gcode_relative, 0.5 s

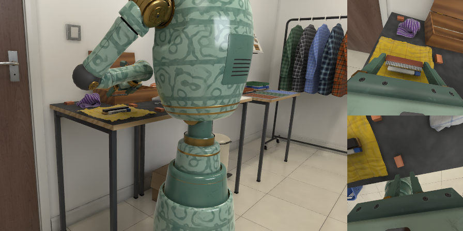R 331 -153 923, 9 0 -100, 1 -100 0, 26. L 430 80 902, 82 0 -58, 0 -100 0, 99. Base. Camera -614 868 1094, 64 -73 -22, -75 -66 4

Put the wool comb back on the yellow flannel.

T2 G91 G1 X0.0 Y0.0 Z0.0 A0.0 B0.0 C0.0 S94.3
M100 (base) 12.7 0.0 0.0
